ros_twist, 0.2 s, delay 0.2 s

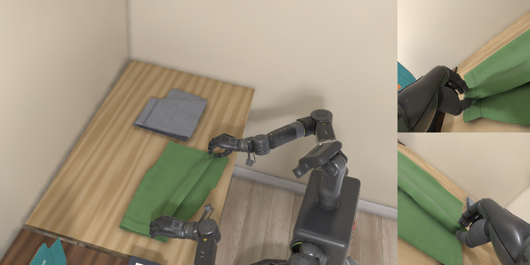R 528 -268 38, 50 7 -86, 86 12 50, 15, tips 15 31 125, 21 61 125, 4 61 125, -13 62 121, -28 62 109. L 574 172 37, 50 7 -86, -86 -12 -50, 17, tips 15 -30 124, 21 -61 125, 4 -63 126, -12 -62 122, -28 -63 109. Base. Camera 238 878 1424, 21 -65 -73, -92 -39 9

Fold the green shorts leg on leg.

right_twist: {linear: {x: -0.006, y: -0.001, z: -0.002}, angular: {x: 0.00, y: 0.00, z: 0.00}}
right_gripper: {position: 0.031}
right_thumb: {thumb_x: 0.000, thumb_y: -0.032, thumb_z: -0.001}
right_index: {index_x: 0.000, index_y: 0.029, index_z: 0.001}
right_middle: {middle_x: -0.001, middle_y: 0.030, middle_z: 0.000}
right_ring: {ring_x: 0.000, ring_y: 0.027, ring_z: 0.000}
right_little: {little_x: 0.001, little_y: 0.028, little_z: 0.000}
left_twist: {linear: {x: -0.005, y: 0.000, z: -0.001}, angular: {x: 0.00, y: 0.00, z: 0.00}}
left_gripper: {position: 0.031}
left_thumb: {thumb_x: 0.000, thumb_y: 0.027, thumb_z: 0.000}
left_index: {index_x: 0.000, index_y: -0.032, index_z: 0.001}
left_middle: {middle_x: 0.000, middle_y: -0.031, middle_z: 0.000}
left_ring: {ring_x: 0.000, ring_y: -0.028, ring_z: 0.000}
left_little: {little_x: 0.000, little_y: -0.030, little_z: 0.000}
cmd_vel: {linear: {x: 0.000, y: 0.000}, angular: {z: 0.00}}
